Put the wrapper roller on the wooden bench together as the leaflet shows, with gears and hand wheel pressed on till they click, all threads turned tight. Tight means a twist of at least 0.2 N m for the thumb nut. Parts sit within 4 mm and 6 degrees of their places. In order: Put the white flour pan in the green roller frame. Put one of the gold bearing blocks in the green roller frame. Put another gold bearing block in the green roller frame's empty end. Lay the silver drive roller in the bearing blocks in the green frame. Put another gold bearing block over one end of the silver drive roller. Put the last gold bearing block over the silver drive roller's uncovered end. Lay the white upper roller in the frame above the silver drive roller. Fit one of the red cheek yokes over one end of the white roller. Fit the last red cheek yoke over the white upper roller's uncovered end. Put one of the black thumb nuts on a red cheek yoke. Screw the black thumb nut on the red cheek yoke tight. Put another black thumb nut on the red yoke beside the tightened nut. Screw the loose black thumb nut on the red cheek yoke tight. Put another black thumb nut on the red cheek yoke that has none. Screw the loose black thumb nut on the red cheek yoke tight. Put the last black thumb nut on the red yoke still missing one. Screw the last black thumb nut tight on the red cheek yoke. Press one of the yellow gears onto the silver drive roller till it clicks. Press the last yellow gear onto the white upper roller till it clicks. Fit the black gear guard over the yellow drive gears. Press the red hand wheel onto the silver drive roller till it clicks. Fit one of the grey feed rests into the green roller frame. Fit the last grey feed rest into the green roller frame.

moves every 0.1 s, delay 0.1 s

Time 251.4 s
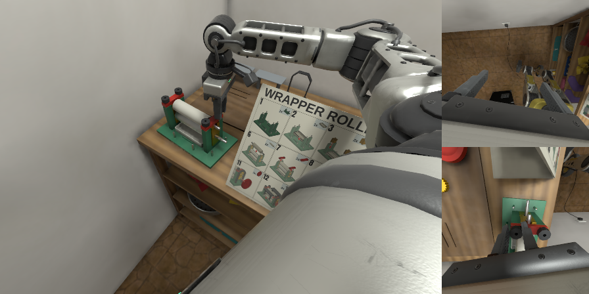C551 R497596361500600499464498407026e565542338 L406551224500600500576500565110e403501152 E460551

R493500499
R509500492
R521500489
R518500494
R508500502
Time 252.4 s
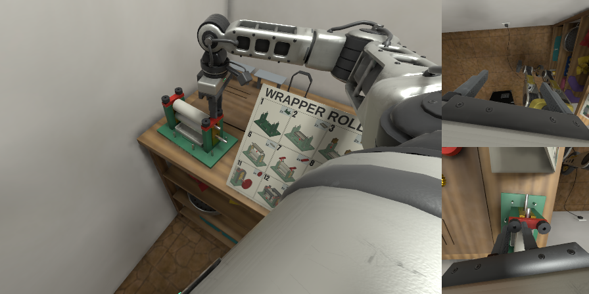C551 R497597361499600499464499407025e565542337 L406551224500600500576500565110e404501152 E460551

hold
hold
hold
R500500500500500500492
hold
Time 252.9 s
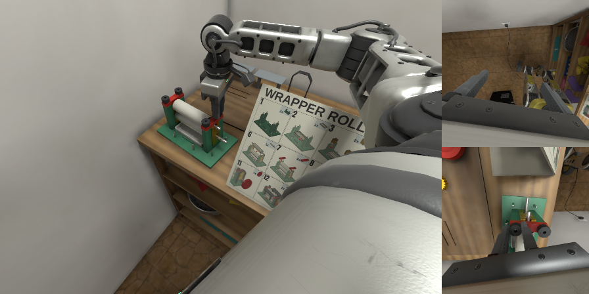C551 R498597360499600499464499407023e567542337 L406551224500600500576500565110e403501152 E460551

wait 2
R500500501500501500491
R500500501500508500500
R500500501500516500500
R500500501500520500500
R500500501500520500500
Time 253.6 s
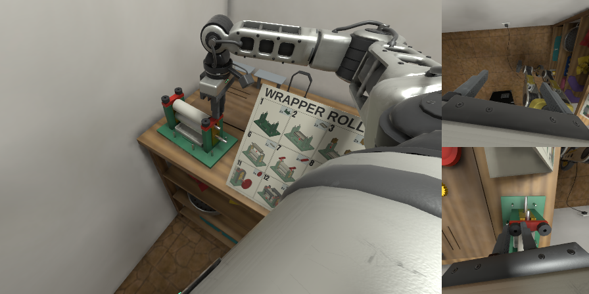C551 R498597360499600499450499414023e567542337 L406551224500600500576500565110e403501152 E460551

R500500501500520500500
R500500501500520500500e499497501
R500500501500520500500
R500500501501522500500
R500500501500530500500
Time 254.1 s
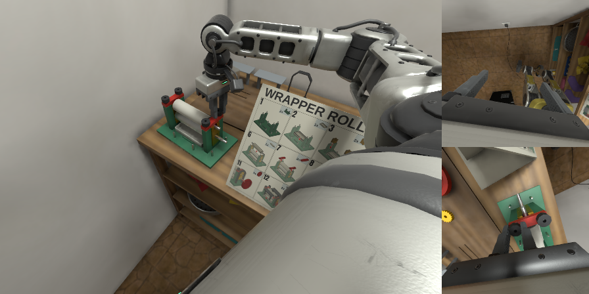C551 R498596360499600499422499438023e567542337 L406551224500600500576500565110e403501152 E460551

R500500501500538500500
R500500501500542500500
R500500501500543500500
R500500501500543500500
R500500501500543499500
